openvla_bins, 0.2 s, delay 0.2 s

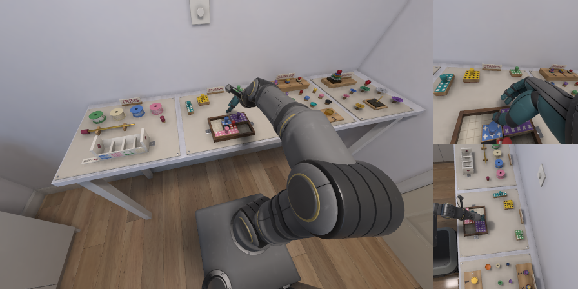R 55 -156 613, -52 40 76, 33 -72 61, 29, tips 12 19 105, 18 60 106, 4 60 106. Camera 475, 0 -62 -79

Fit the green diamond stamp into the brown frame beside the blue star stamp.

141 102 151 130 141 147 91 128 128 128 128 128 128 128 128 128
